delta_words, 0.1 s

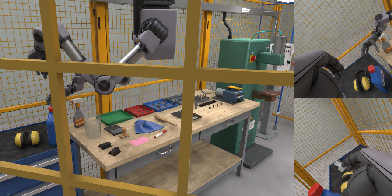R -566 440 1345, 9 36 -93, -99 -1 -10, 91, tips 15 -6 125, 25 100 125, 5 101 126, -16 100 122, -38 93 107. L -495 214 1056, -10 99 6, 65 11 -75, 49, tips 15 -15 124, 23 -78 125, 5 -79 125, -11 -40 66, -27 -38 59. Base. Camera 731, 0 30 95, 100 -1 0

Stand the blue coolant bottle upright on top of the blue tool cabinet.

R left 2 up 14 away 13 tipaway 0 close 1t500500500i500499500m500500500r500500500l499503499 L right 0 tipaway 0 close 1t500500500i500500500m500500500r500500500l500500499
